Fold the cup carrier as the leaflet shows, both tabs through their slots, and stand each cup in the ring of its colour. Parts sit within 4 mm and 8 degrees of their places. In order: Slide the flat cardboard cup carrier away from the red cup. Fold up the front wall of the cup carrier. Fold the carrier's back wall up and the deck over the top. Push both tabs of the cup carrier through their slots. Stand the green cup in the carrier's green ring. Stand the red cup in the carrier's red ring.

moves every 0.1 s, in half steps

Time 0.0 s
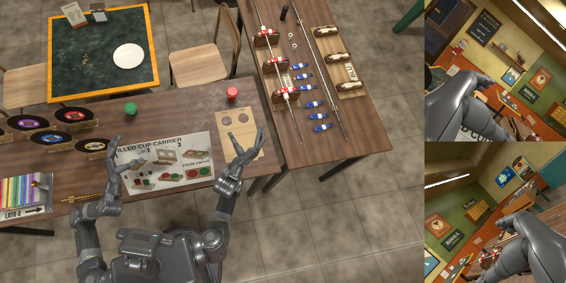C569 R534744351490503599597480510096t515488623i521606624m504606625r487607622l472604602e526824316 L424750335567503574570530435096t515512623i521394624m504394625r487393622l472396602e359818279

R499496496 L499498496
R499492496e486498502 L499492496e515506500
R498480494e460490505 L500480494e541514499
R500464492502500499500e438476503 L500464494502500499500e562512491
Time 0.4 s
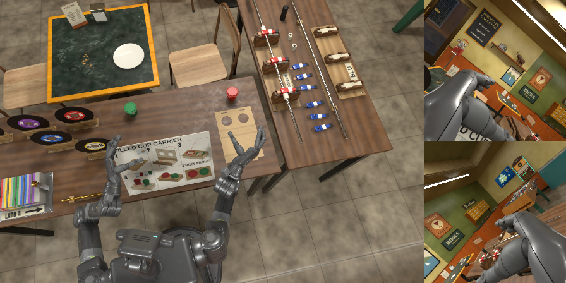C569 R534742350490503599597480510096t515488623i521606624m504606625r487607622l472604602e523823316 L424747334567503574570530435096t515512623i521394624m504394625r487393622l472396602e363819279

R500450492e433462498 L500452492e567500486
R500442494e434450495 L498442494e567486486
R499440496e438446494 L499440496e563476487
R498448499e449452487 L498448499e549472482
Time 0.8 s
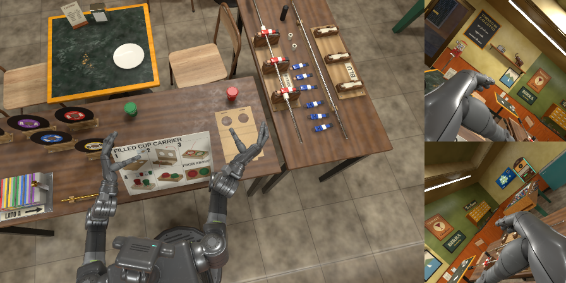C569 R534731349490502599597480510096t515488623i521606624m504606625r487607622l472604602e510813316 L424736334567503574570531435096t515512623i521394624m504394625r487393622l472396602e376816277

R498452499e456454485 L498452499e540470481
R498454499e460456484 L498454499e536470482
R498454499e462456483 L499454498e534468482
R498452499e462454483 L498454499e534466482
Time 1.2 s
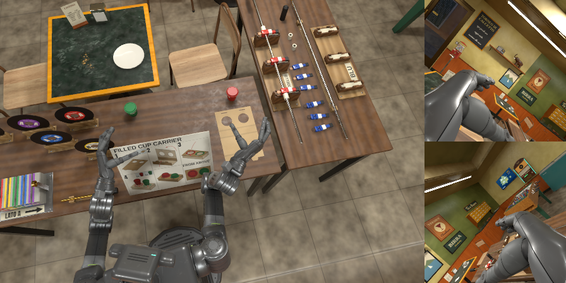C569 R534722350490503599597480510096t515488623i521606624m504606625r487607622l472604602e502804313 L424727334567503574570531436096t515512623i521394624m504394625r487393622l472396602e384810273

R498452499e462452483 L498454499e535464484
R498454499e460452484 L498456499e537466484
R498456499e460452484 L498458499e537466484
R498458499e456450483 L498458499e541466484
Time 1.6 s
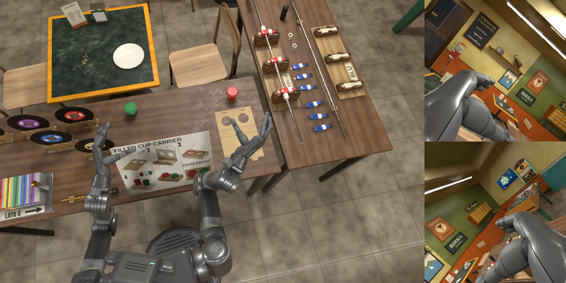C569 R534713350490503599597480510096t515488623i521606624m504606625r487607622l472604602e494794310 L424719334567503574570531436096t515512623i521394624m504394625r487393622l472396602e391803270

R498462499e453454482 L498462499e545470481
R496474499e453464480 L498476499e546480479
R496488499500500500500e461478486 L498490499e539492485
Re476490494 L498498499e524500496
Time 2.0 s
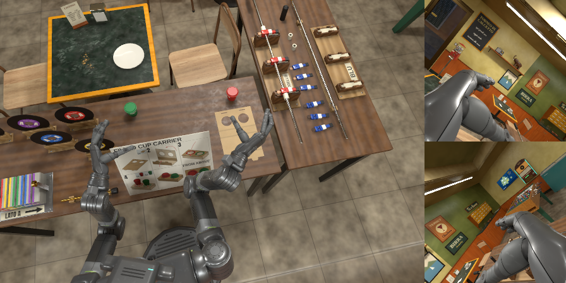C569 R533709351490503599597480510096t515488623i521606624m504606625r487607622l472604602e486786306 L424715335567503574570531435096t515512623i521394624m504394625r487393622l472396602e399799267

R499498498
L499496498500500500500
hold
hold
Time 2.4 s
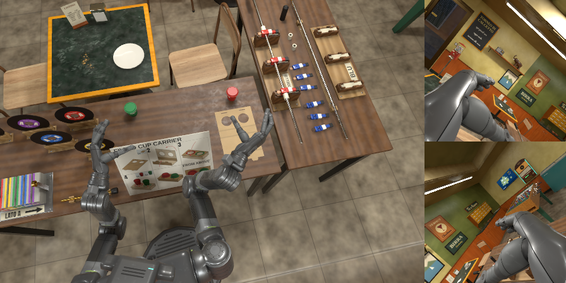C569 R534709351490503599597480510096t515488623i521606624m504606625r487607622l472604602e485786306 L424715335567503574570531435096t515512623i521394624m504394625r487393622l472396602e400799267

B500498500
B499494499
B498487498
B497480498
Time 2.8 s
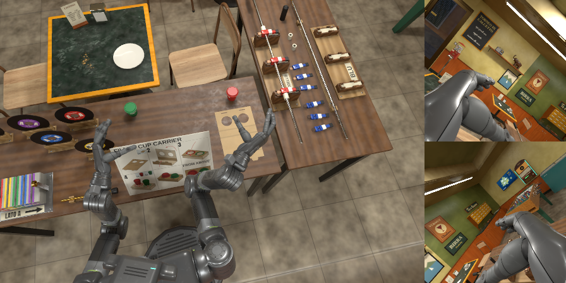C569 R537709351491503600597479510096t515488623i521606624m504606625r487607622l472604602e487786307 L427715335567503574570530435096t515512623i521394624m504394625r487393622l472396602e403799267

B497473497
B496468496
B495462495
B494457495
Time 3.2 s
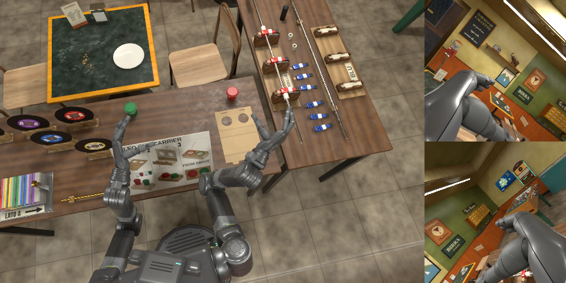C569 R554709353492503600598480509096t515488623i521606624m504606625r487607622l472604602e502786309 L444715339568503573569531434096t515512623i521394624m504394625r487393622l472396602e417799271

B494452494
B493448493
B492445493
B492442493
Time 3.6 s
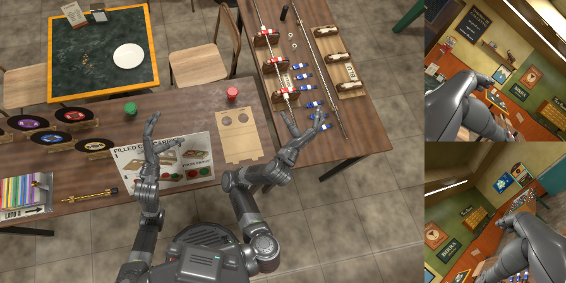C569 R580709355494503600598480507096t515488623i521606624m504606625r487607622l472604602e526786312 L469715343570503572568531433096t515512623i521394624m504394625r487393622l472396602e440799275

B492440493
B492438492
B491436492
B491436492
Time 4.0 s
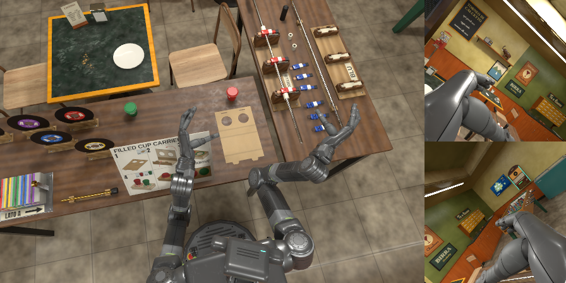C569 R610709356496503600598480504096t515488623i521606624m504606625r487607622l472604602e555786315 L500715347571503570566531431096t515512623i521394624m504394625r487393622l472396602e469799280

B492437492
B492438492
B492440492
B492442493
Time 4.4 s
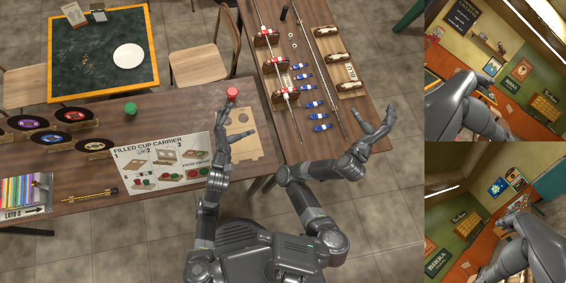C569 R641709357498503600598480502096t515488623i521606624m504606625r487607622l472604602e585786317 L530715351573503568564531430096t515512623i521394624m504394625r487393622l472396602e497799285

B493445493
B493449494
L493498498 B493453494
B494458495
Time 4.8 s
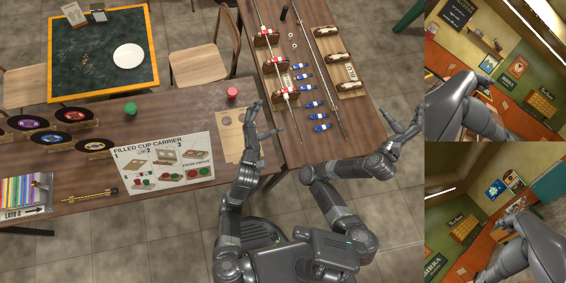C569 R665709358500503600598480500096t515488623i521606624m504606625r487607622l472604602e609786318 L554715353574503567563531429096t515512623i521394624m504394625r487393622l472396602e521799288

B495463495
B496468496
B497474497
B498481498
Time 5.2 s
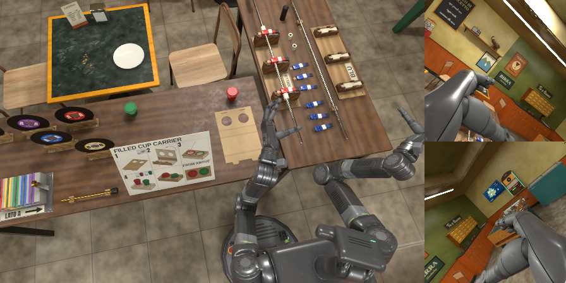C569 R680709357501503600598480499096t515488623i521606624m504606625r487607622l472604602e624786319 L568715354575503566562531428096t515512623i521394624m504394625r487393622l472396602e536799289

B498488498
B499494499
hold
hold
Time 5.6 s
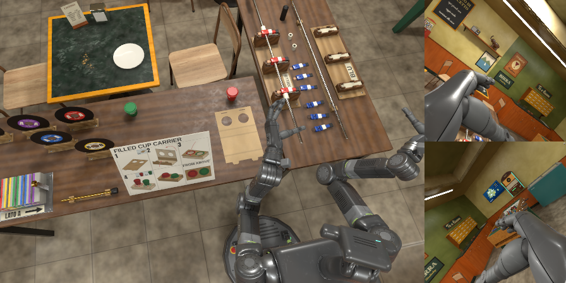C569 R681709357502503600598480499096t515488623i521606624m504606625r487607622l472604602e628786319 L570715354575503566562531428096t515512623i521394624m504394625r487393622l472396602e539799290

hold
hold
hold
hold
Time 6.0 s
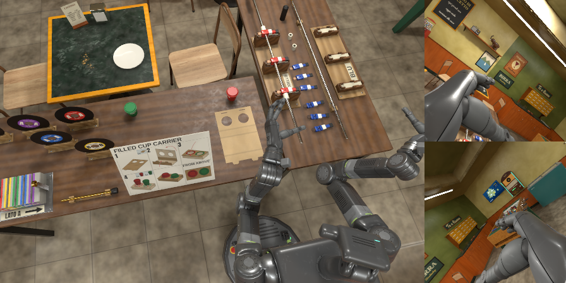C569 R682709357502503600598480499096t515488623i521606624m504606625r487607622l472604602e628786319 L571715355575503566562531428096t515512623i521394624m504394625r487393622l472396602e539799290

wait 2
Rt502501500i500501500
Rt524515503i501509496m500505499r500501500
Rt552545494i502520490m500517497r499510496l499503498
Rt558574475i505535475m500530490r498521491l496505496
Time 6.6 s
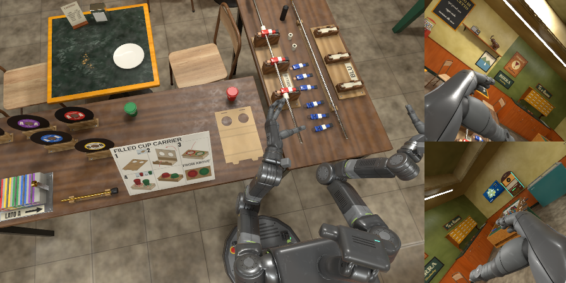C569 R682709357502503600598480499096t539502625i522612622m504612625r487609621l472605602e628786319 L571715355575503566562531428096t515512623i521394624m504394625r487393622l472396602e539799290

Rt531590456i505532474m500538481r496526486l491512490
Rt495576457i504519482m501529481r496526482l489518483
Rm501515488
Ri500503497m500503496r499506495l496505494
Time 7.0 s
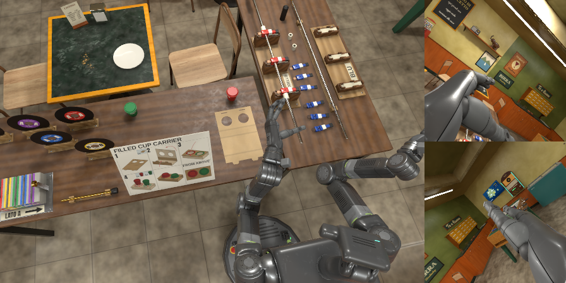C569 R682709357502503600598480499034t567596578i526640601m505650605r483640603l462619590e628786319 L571715355575503566562531428096t515512623i521394624m504394625r487393622l472396602e539799290

Rt492501502i495488511m499487510r500496504l499502498
Rt494485510i490455526m499446521r501467518l501487509
Rt486470512i490424526m501406498r504420508l507451513
Rt475458506i496424513m502410466r507407469l514424490
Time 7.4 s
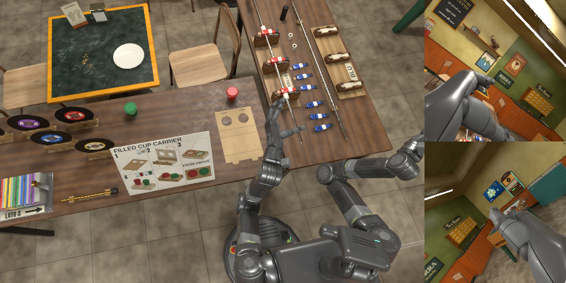C569 R682709357502503600598480499000t553588587i517601625m504597625r484606620l463603600e628786319 L571715355575503566562531428096t515512623i521394624m504394625r487393622l472396602e539799290

Rt470459495i500452501m502446450r506434450l514435465
Rl513468457
Rt486483495l507495476
Ri500496499r500499494l501500492
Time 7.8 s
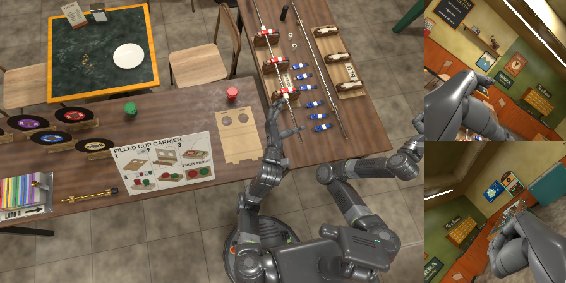C569 R682709357502503600598480499000t525547583i517553626m506543575r490540570l478539563e628786319 L571715355575503566562531428096t515512623i521394624m504394625r487393622l472396602e539799290

R488506501499496498500t497498498m500500499r500500496l500500497e510516493 L492510494497500505500t500497501i500503501m500504500r500504500l500503502e475504499
R455532519498484492500t498499498i500497499e540562466 L471548485491498521500t500491501i500509501m500509500r500510500l500507504e399510495
R425558535496472487500r500501498e576600437 L448586477486496539500t500488501i500511501m500512500r500512500l500509505e337512481
R405572547495464483500e600608418 L434606473482494547500t500489500i500512500m500512500r500512500l501509504e340514461
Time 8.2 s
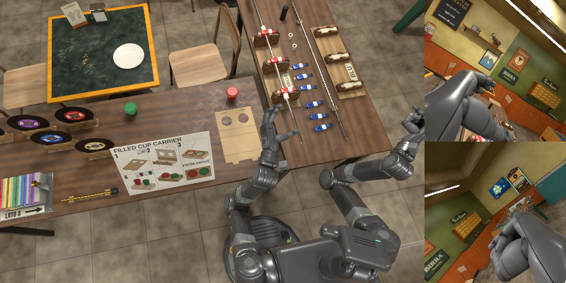C569 R674715361493504600597475508000t521544580i517548625m506543575r490540566l478539560e635796313 L566724353573516567559535427086t515504625i521403626m504402625r488402622l472402606e523800288

R403574548495462483500e610588411 L436608472480496547500t500489500i500511500m500512500r500512500l501510504e378516449
R405576547493460483500e599568415 L442608470480496549500t500488500i500511500m500512500r500512500l500509502e402518440
R407578545493460483500e564552424 L443610472480496549500t500486500i500512500m500512500r500512500l500510501e410516436
R402576537493462483500e527542434 L443608474480496549500t500488500i500511500m500512500r500512500l500512500e417510432
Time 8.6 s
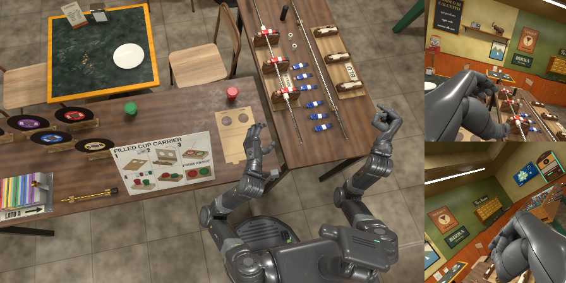C569 R655731371468511594588465533000t521544580i517548625m506543575r490540566l478539560e653811297 L554747347560547565549543424058t515490624i521417626m504417625r488417622l473414609e501804276

R397574526493462483500e513536440 L441612475480494549500t500489500i500511500m500511500r500510500l500511500e423506430
R394572513495462483500e509530443 L441610475480494549500t500495500i500503500m500502500r500505500l500506500
R393574503495462483500e502530446 L441612475480494547500t500502500i500501500m500501500r500501500l500501500
R394572498496464485500e497524453 L444610476480496547500t500499500i500502500m500502500r500502500l500501500
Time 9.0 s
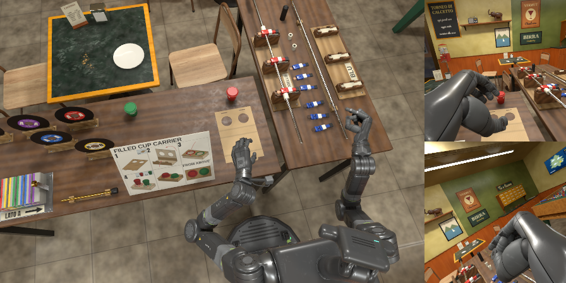C569 R633746374447519583572457555000t521544580i517548625m506543575r490540566l478539560e654818286 L541771342538572558537546419042t515481624i521425626m504424625r488425622l473424609e487805262

R394572498494464485500e501518460 L446612476480496549500t500490498i500507499m500504499
R394570498494464485500e512510470 L446610476480496549500t500499500i500501500m500501500r500501500l500501500
R396570498493464483500 L447610475482494547500t500498500i500502500m500501500l500501500
R394572500493464483500 L453614472482494547500t500503501i500498501
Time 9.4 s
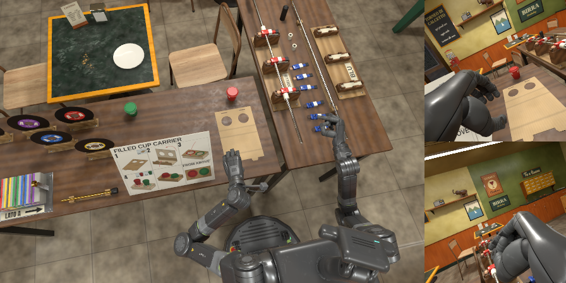C569 R611761373431529567551453572000t521544580i517548625m506543575r490540566l478539560e655821279 L529794337509587548524545414036t515478624i521428625m504427625r488427622l472425609e478803248

R394572500495464483500 L467614463486496539500
R394572500496464485500 L495612445494498524500i500499500r500501500
R394572500496464485500 L518602431505498511500e507520405
R392570499493464483500 L529586425509500504500e511518406
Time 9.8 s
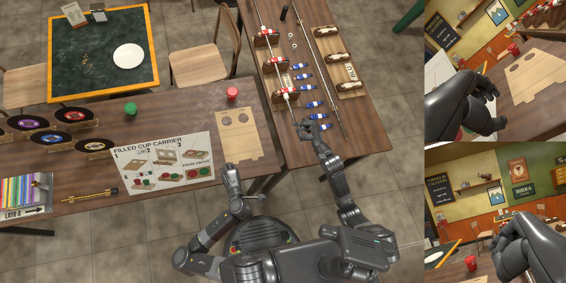C569 R589776372421539547526452583000t521544580i517548625m506543575r490540566l478539560e658820280 L526817327491589544518545412037t515479625i521427626m504428625r488427622l472425609e477806233

R392570499493464483500 L526568435509500502500e511510418
R393574496493464483500 L520548453506500500500e511506441
R398576491495464483500 L513528472504500501500e507502465
R403580479493460481500 L507512488
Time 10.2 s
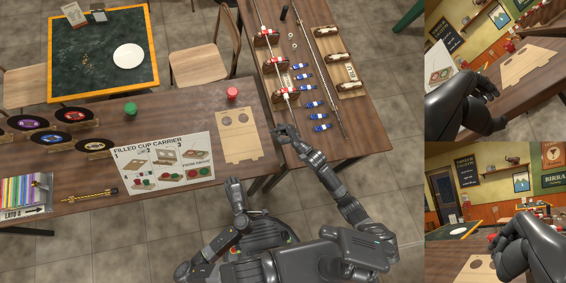C569 R567792369417550526499454589000t521544580i517548625m506543575r490540566l478539560e658816288 L530827316491587549517550415037t515479625i521427626m504428625r488428622l472425609e479808220

R410582469493458481500
R415584461493458481500
R415588461495458481500
R415590470495458481500
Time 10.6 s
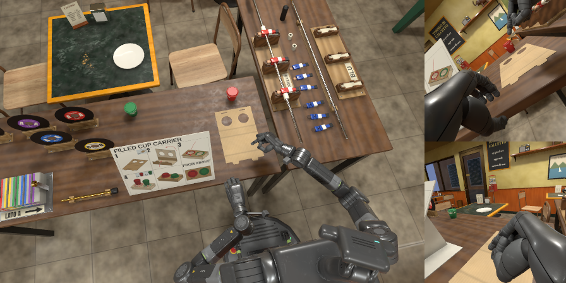C569 R549809361421561500469460586000t521544580i517548625m506543575r490540566l478539560e659809298 L530828316490587549517550415037t515479625i521427626m504428625r488428622l472425609e479808219

R426590489493464483500
R450582522495478489500
R475568546
R490546546
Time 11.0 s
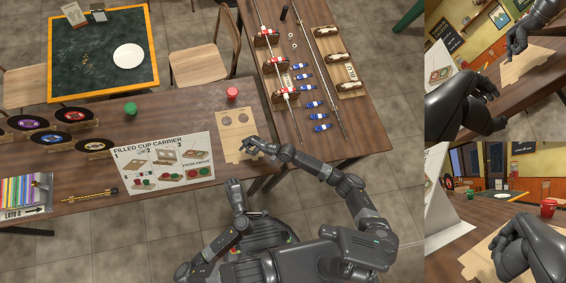C569 R538827363427567484451466580000t521544580i517548625m506543575r490540566l478539560e652799310 L530828316490587549517550415037t515479625i521427626m504428625r488428622l472425609e479808219

R496526532
R498510515
hold
hold
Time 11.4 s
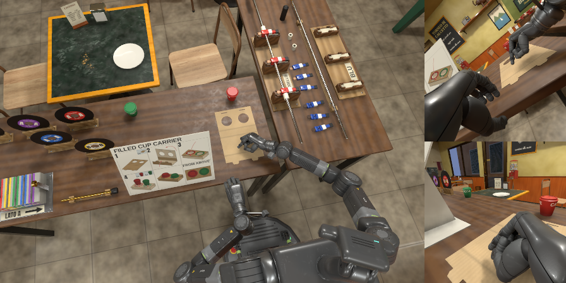C569 R537830367427567485451466580000t521544580i517548625m506543575r490540566l478539560e649798312 L530828316490587549517550415037t515479625i521427626m504428625r488428622l472425609e479808219

hold
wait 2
Re505494505
hold
R502496499
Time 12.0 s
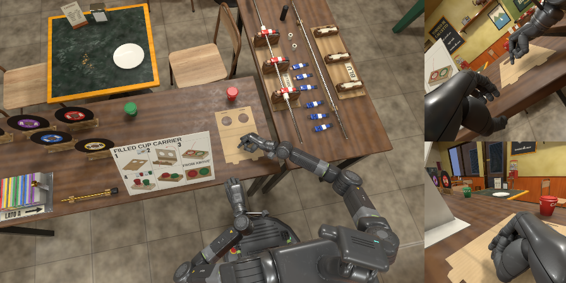C569 R537830367427567485452466580000t521544580i517548625m506543575r490540566l478539560e649797313 L530828316491587549517550415037t515479625i521427626m504428625r488428622l472425609e479808219

hold
hold
R502514501
R501526504
